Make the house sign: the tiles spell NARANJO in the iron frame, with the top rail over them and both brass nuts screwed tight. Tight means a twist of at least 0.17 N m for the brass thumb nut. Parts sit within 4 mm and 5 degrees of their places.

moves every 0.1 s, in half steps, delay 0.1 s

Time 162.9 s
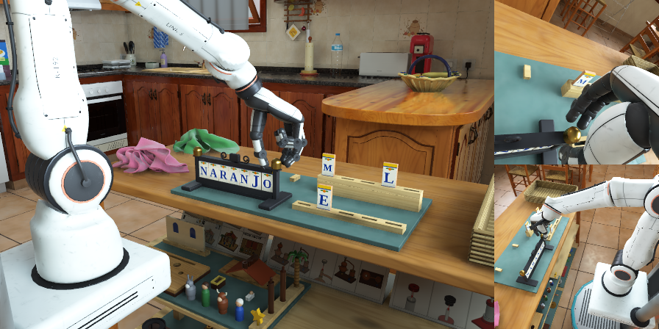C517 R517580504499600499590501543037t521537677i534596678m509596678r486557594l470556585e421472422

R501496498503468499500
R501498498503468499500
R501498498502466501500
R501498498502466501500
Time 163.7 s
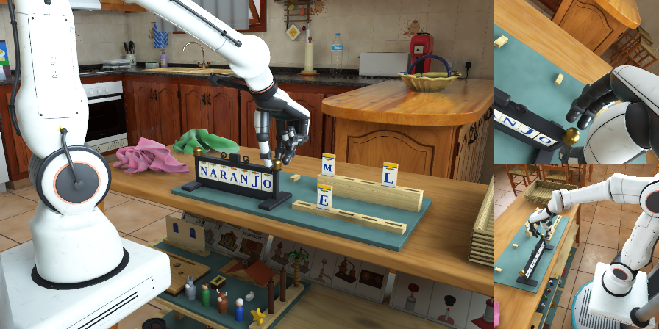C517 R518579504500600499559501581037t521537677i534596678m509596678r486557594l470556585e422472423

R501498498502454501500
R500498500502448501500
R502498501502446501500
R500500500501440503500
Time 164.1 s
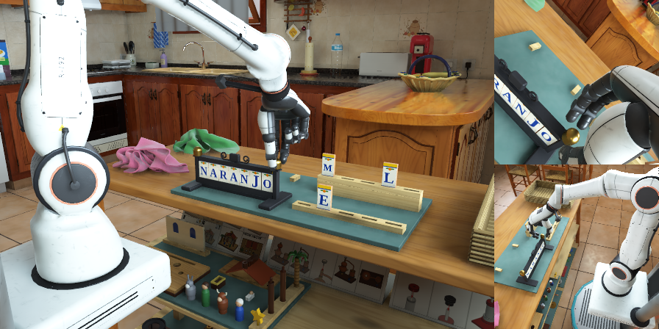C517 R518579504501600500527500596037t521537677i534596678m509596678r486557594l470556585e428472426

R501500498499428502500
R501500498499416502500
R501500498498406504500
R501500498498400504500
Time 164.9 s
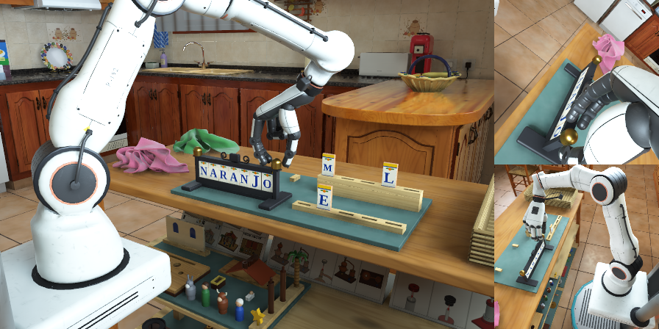C517 R518579504502600502413500549037t521537677i534596678m509596678r486557594l470556585e460483442

hold
hold
R499500497497500501500
hold
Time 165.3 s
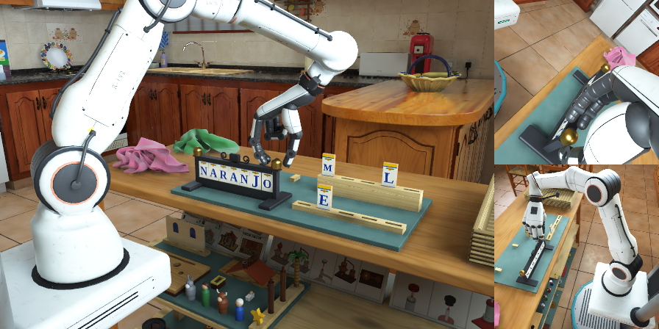C517 R518579504500600501409500542037t521537677i534596678m509596678r486557594l470556585e463485446

Rt500504500i500496500m500497501
R499498497t500506500i500494500m500496501
R500498496t500506500i500494500m500495500
Rt500505500i500494500m500494500
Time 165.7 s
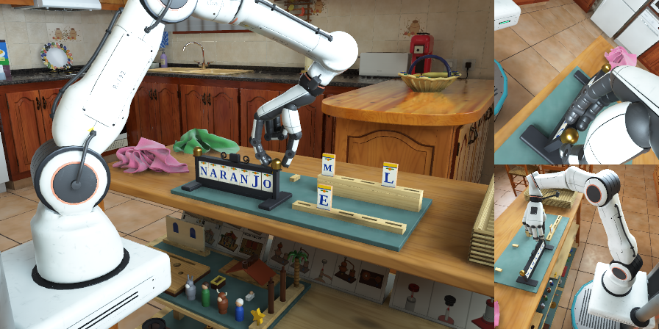C517 R518579503500600500409500542029t521542677i534591678m509593679r486557594l470556585e463486446

Rt500505500i500494500m500494500
Rt500505500i500494500m500494500
Rt500500499i500494500m500494500
Rm500498499
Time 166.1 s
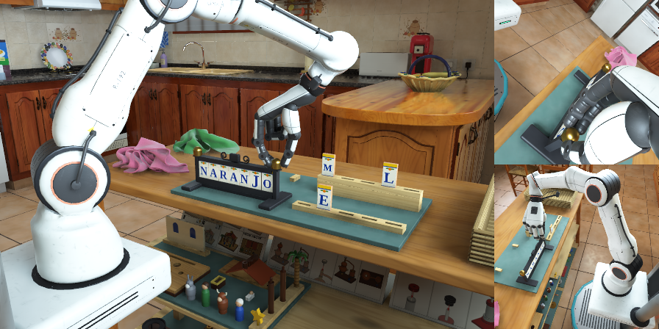C517 R518579503500600500409500542018t521546677i534584679m509586679r486557594l470556585e463486446

R499500497t500508498i499498499m500497498r500500499l501500499
Rt501514497i498497498m499496498r500500496l501500496
Rt501514497i499496498m499495498
R498498499i499494498r500500496l501501496
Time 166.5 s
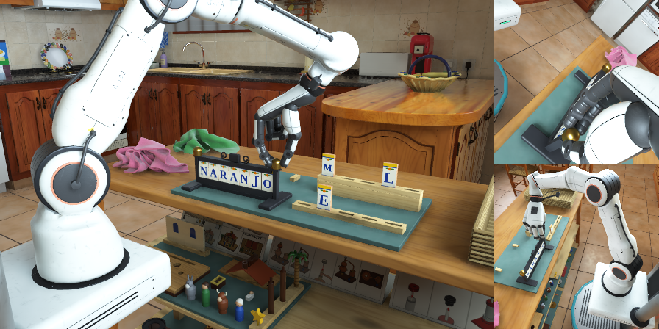C517 R518579503500600500409500542016t521547677i534584678m509585678r486557591l470556582e464486446

Rr500500496l501501496
Rm500494497r500500496
Rt501512497r499501496l500501497
Rt501513497r499501496l500501497
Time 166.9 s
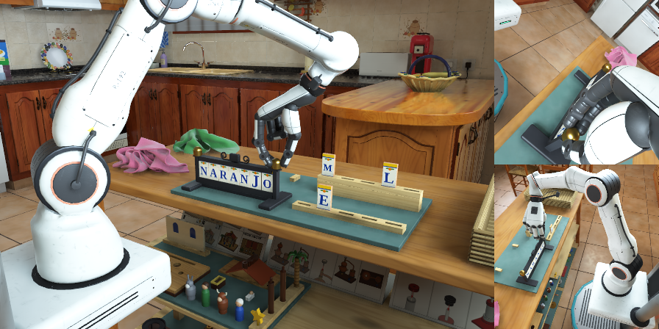C517 R518579503500600500409500542016t521547677i534583678m509585678r487557586l470557578e464486446

R498498499500510500500r500501496l500501497
R498498499500546500500r500501497l500501497
R498498499501582498500r500502497l500501497
R498498499503602499500
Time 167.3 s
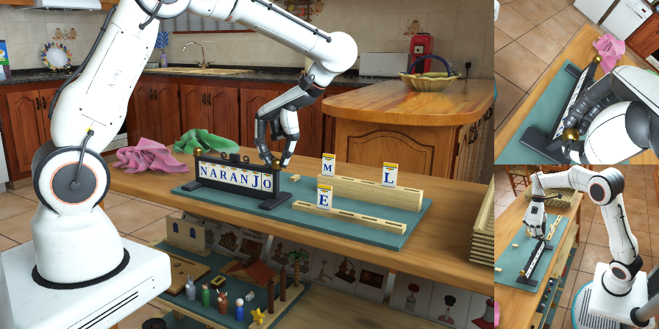C517 R518579503500600499428501569015t521548677i534583678m509585678r486558581l469559573e458482441

R498498499503608499500
R499498497504602497500i498494498r499502499
R498498499504594495500
R498498499503584495500
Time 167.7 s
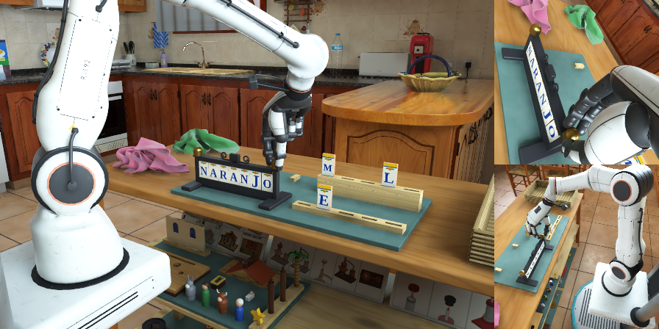C517 R518579503498600499487501599016t521547677i534583678m509585678r486560580l469559572e444475433

R498498499502570496500
R500498500502558496500
R501500498502552496500
R501500498500550496500
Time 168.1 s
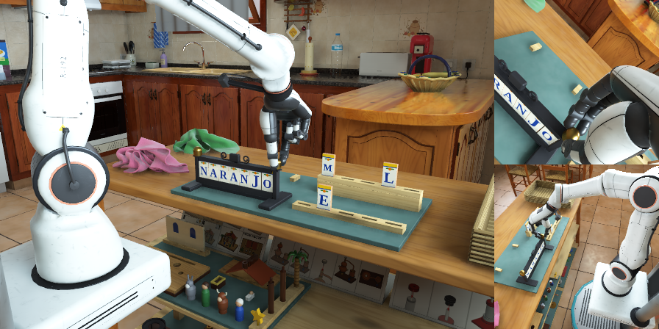C517 R518579503498600500537501593016t521547677i533583678m509585678r486560580l469559572e429472426

R501498498499542497500
R501498498501536498500
R501500498501532498500
R501500498499532497500
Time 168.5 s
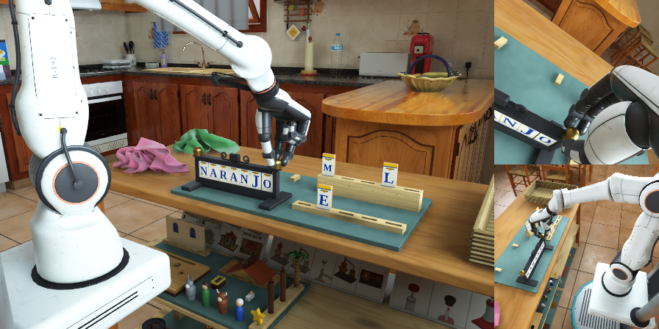C517 R518579503499600500566500575016t521548677i534584678m509585678r486560580l469559572e422472422

R501500498498532499500
R500500500500532500500
R501500498500534500500
R501500498498534499500
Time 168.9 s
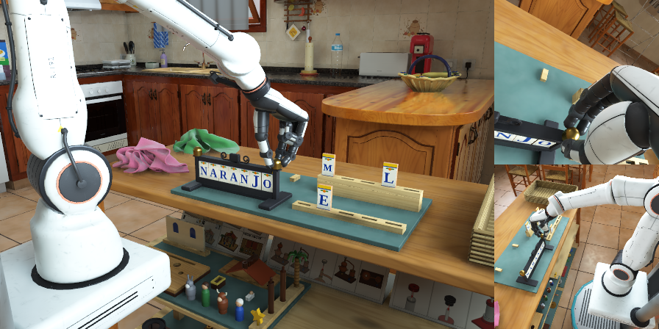C517 R518579503499600500581501559016t521548677i534584678m509585678r486560580l469559572e420472421

R501500498498534499500
R501500498498534499500
R501500498500534500500
R501500498500534500500
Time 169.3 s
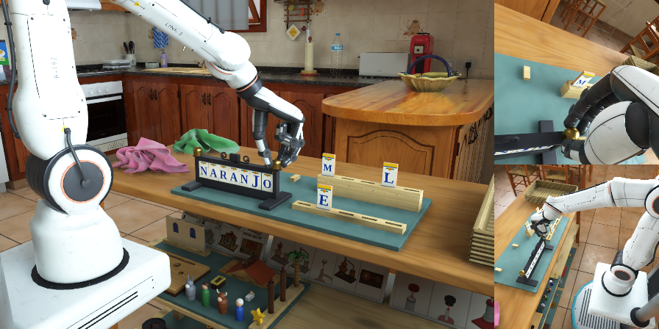C517 R518579503499600500593501537016t522548677i534584678m509585678r486560580l469559572e420472421

R501500498498540499500
R501500498498558499500
R501500498498572499500
R501500498498582499500
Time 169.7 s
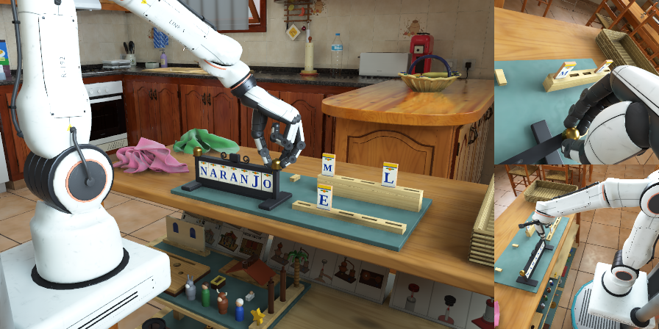C517 R518579503500600501600500500016t522548677i534584678m509585678r486560580l469559572e423472424

R502500496499590502500
R502500496499600502500
R501500498496606503500
R501500498498608504500
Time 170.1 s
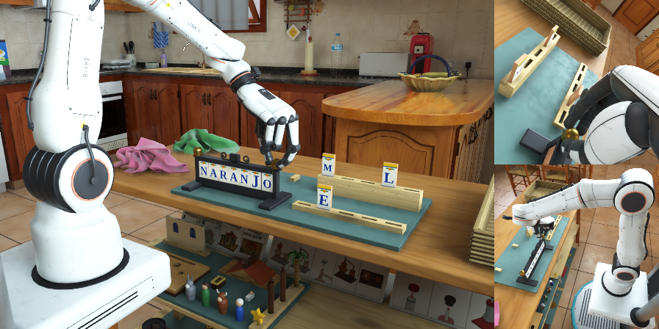C517 R518579504501600501576500435016t522547677i534583678m509584677r486560580l469559572e433474438

R501500498498610504500t500514496i499493498m500496499
R499500497498610504500
R499500497500610504500
R499502497502610505500
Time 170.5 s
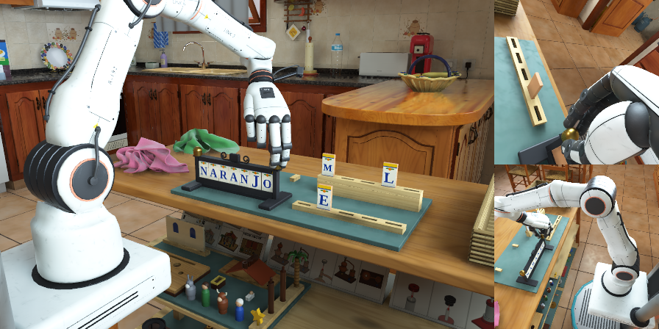C517 R518579504502600500503500400016t521547677i534583678m509584678r486560580l469559572e448483457

R499502497503610504500
R499500497503608504500
R499500497503608504500
R499500497505608504500
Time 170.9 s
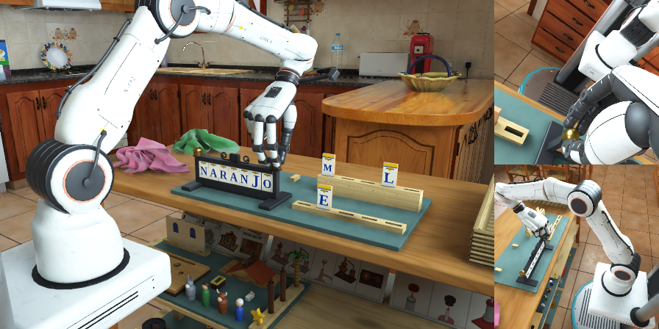C517 R518579503502600499429500430016t520547677i534583678m509584678r486560580l469559572e462492462

R498500499505602503500
R498500499505594503500
R498498499506564501500
R498498499506524501500
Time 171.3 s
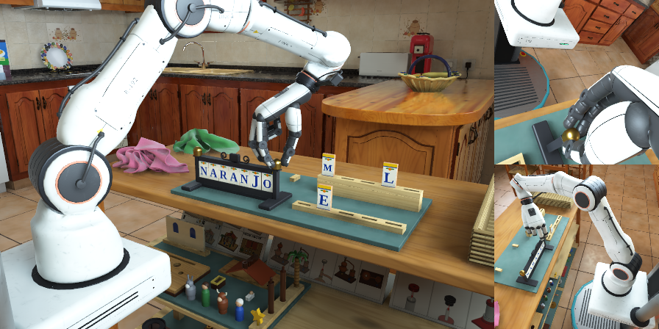C517 R518579503500600498400500496015t519547677i534583678m509585678r486560580l469559572e468492455

hold
Rt504514496m500495498
Rt503512496i499495498
Rt501505498i500498499m500498499
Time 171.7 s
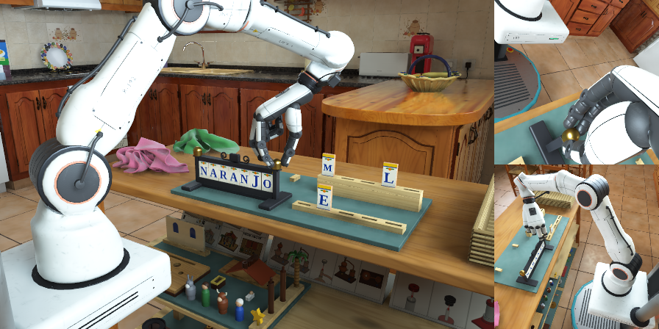C517 R518579503500600499400500501016t520547677i534583678m509585678r486560580l469559572e467491453

Rt499500500i500501500m500501500
Rt499499500
R498498499500496500500t499499500i500502500m500502500
R498500499500466500500t500498500i500502500m500503500
R498500499501430498500t500496500i500505500m500505500r500500501l500500501
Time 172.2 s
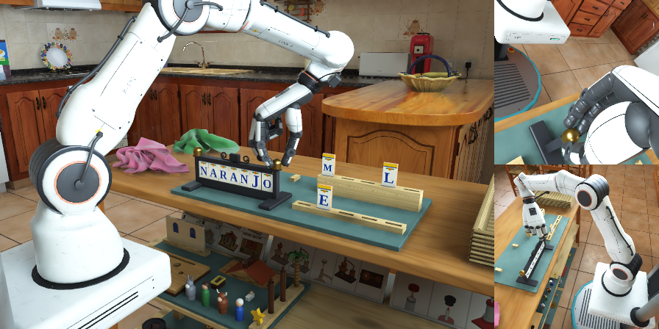C517 R518579503500600500400500496020t519544677i534585678m509587678r486560580l469559572e467491453

R497500501501408498500t501492500i500510500m500509500r500496504l500499502
R497498501498396499500t501494500r500497509l501497507
R497500501496394498500m500504500r500499506l501498505
R497500501496390498500t501500500i499502500r500500504l502497505
